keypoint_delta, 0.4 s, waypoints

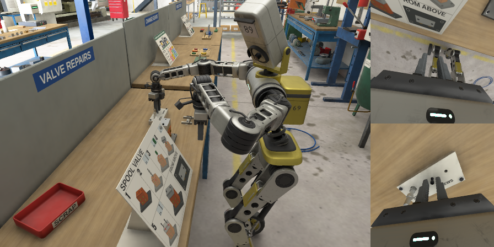R -174 686 1429, 0 100 0, 45 0 89, 19. L 56 525 862, 0 100 0, 10 0 100, 26. Base. Camera 742, 0 48 88, 100 1 0

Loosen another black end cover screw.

R500490500 L500500500500500500500500500 B500500500
